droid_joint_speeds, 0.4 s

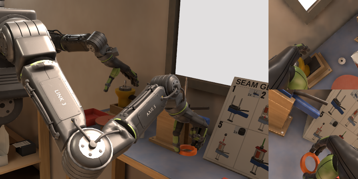R joints 6 48 1 114 37 -78 23, 456 -385 83, 0 -1 -100, 99 -11 0, 50, tips 15 12 124, 24 76 125, 6 78 126, -10 43 56, -22 42 51. L joints 77 27 -81 109 41 -90 79, 505 44 163, 4 1 -100, -100 0 -4, 96, tips 14 27 114, 21 -121 114, 4 -122 116, -13 -122 112, -28 -117 93. Torso joints 431. Base. Camera -193 -981 465, 58 78 -24, 81 -59 4

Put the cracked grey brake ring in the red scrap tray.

[-0.01, 0.00, 0.01, 0.00, 0.00, 0.00, 0.00, 0.63, 0.000, 0.000, 0.000, 0.000, 0.000, 0.000, 0.000, 0.000, 0.000, 0.000, 0.000, 0.000, 0.000, 0.000, 0.000, 0.12, 0.29, 0.10, -0.44, 0.25, 0.43, -0.58, 0.00, 0.000, 0.000, 0.000, 0.000, 0.000, 0.000, 0.000, 0.000, 0.000, 0.000, 0.000, 0.000, 0.000, 0.000, 0.000, 0.000, 0.000, 0.000, 0.000]
